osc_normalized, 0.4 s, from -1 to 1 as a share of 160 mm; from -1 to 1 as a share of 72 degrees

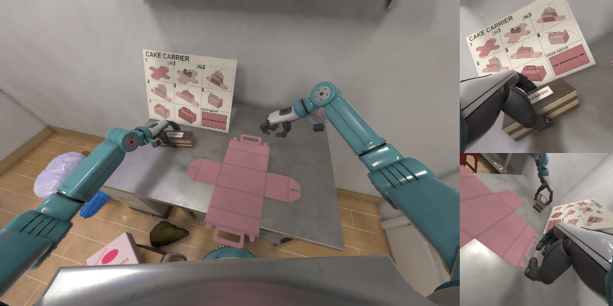R 554 -185 85, 2 3 -100, 29 96 3, 11, tips 17 29 106, 17 65 108, 6 43 74. L 598 220 37, 19 -38 -91, -97 9 -24, 60, tips 15 -7 125, 21 -83 125, 4 -81 125. Base. Head -2 54. Camera 145 -2 543, 58 -2 -81, -3 -100 0

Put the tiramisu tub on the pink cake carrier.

[0.013, 0.005, -0.012, 0.000, 0.000, 0.000, 0.78, 0.000, 0.000, 0.000, 0.000, 0.000, 0.000, 0.000, 0.000, 0.000, -0.013, -0.018, 0.043, 0.000, 0.000, 0.000, 0.13, 0.008, -0.120, -0.017, -0.005, 0.083, -0.010, 0.000, 0.054, -0.004, 0.000, 0.000, 0.000, 0.000, 0.000]
